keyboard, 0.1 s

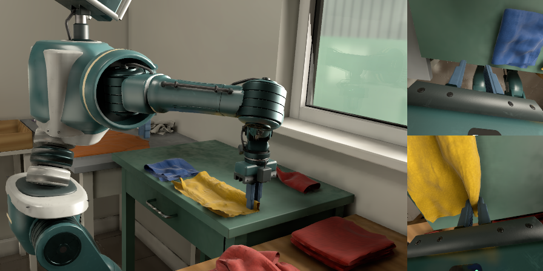R 155 455 1095, 0 100 0, 83 0 56, 11. L -193 360 1461, 0 100 0, 50 0 -87, 38. Base. Camera 1291, 1 24 97, 100 -4 0

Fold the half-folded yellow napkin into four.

R> d3 r1 s2 x1
